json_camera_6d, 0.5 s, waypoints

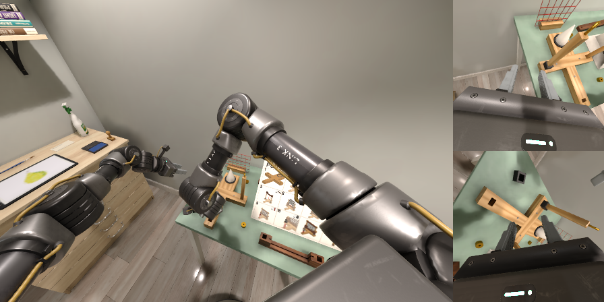R -77 216 668, -14 26 96, -54 -83 14, 52. L -233 96 788, 53 24 81, 67 46 -58, 43. Base. Head -23 39. Camera 1520, 0 -78 -63
{"right": {"position": [-0.077, 0.216, 0.668], "rotation": [-0.827, 0.501, -0.253, -0.545, -0.826, 0.144], "gripper": 0.052}, "left": {"position": [-0.233, 0.096, 0.788], "rotation": [0.515, -0.853, -0.083, 0.674, 0.463, -0.575], "gripper": 0.043}, "base": [0.000, 0.000, 0.000], "head": [-0.398, 0.683]}

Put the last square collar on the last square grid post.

{"right": {"position": [-0.097, 0.233, 0.682], "rotation": [-0.377, 0.884, -0.276, -0.917, -0.398, -0.022], "gripper": 0.052}, "left": {"position": [-0.233, 0.096, 0.788], "rotation": [0.515, -0.853, -0.083, 0.674, 0.463, -0.575], "gripper": 0.043}, "base": [0.000, 0.000, 0.001], "head": [-0.398, 0.683]}
